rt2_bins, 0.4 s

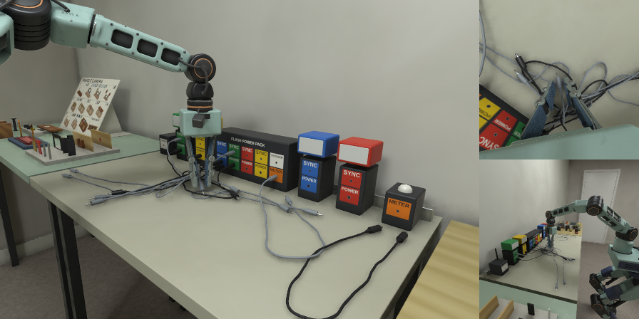R 622 32 38, 0 0 -100, -88 47 0, 22. Base. Camera 115 -565 312, 71 65 -27, 68 -74 2

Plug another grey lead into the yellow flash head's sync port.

0 128 128 128 128 128 128 255 128 128 128
